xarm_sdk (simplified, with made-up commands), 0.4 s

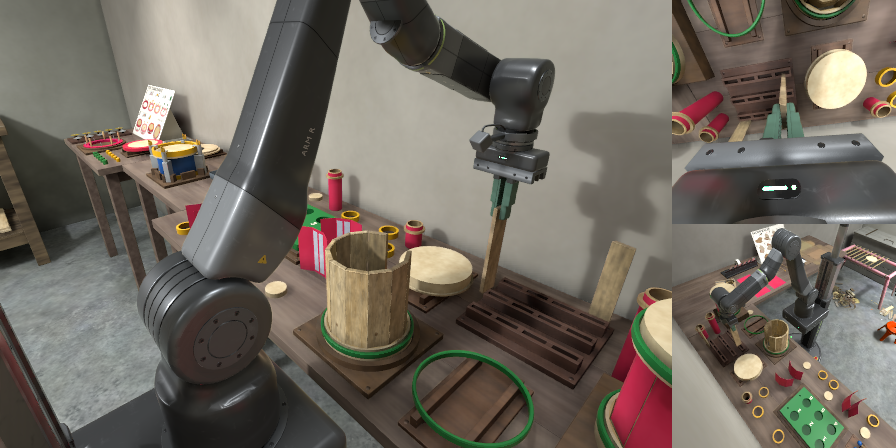R 602 -81 1097, 0 0 -100, 8 100 0, 7. Base. Camera -60 -371 1401, 59 67 -44, 74 -67 -2
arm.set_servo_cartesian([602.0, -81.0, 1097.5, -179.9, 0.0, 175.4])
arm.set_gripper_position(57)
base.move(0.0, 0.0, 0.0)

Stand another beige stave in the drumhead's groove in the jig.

arm.set_servo_cartesian([544.5, -25.9, 1088.7, -179.9, 0.1, 217.0])
arm.set_gripper_position(3)
base.move(-0.1, 0.2, 0.0)
